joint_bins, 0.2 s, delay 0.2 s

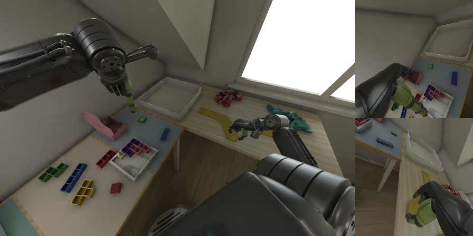R joints -33 38 50 110 68 -72 -29, 282 -523 866, 0 -1 -100, 99 12 0, 29, tips 14 16 124, 15 77 125, 7 43 74, -10 40 66, -22 39 60. L joints 106 9 -80 95 69 -97 83, 477 -53 1159, 0 0 -100, -100 0 0, 96, tips 15 12 123, 21 -106 124, 4 -106 125, -13 -107 122, -28 -104 102. Torso joints 451. Base. Camera 92 -42 1421, 61 -33 -72, -48 -88 0

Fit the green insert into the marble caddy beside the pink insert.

128 128 128 128 128 128 128 78 128 128 128 128 128 128 128 128 128 128 128 128 128 128 128 128 128 128 128 128 128 128 189 128 128 128 126 128 128 129 148 101 130 157 96 133 165 108 128 128 128 128
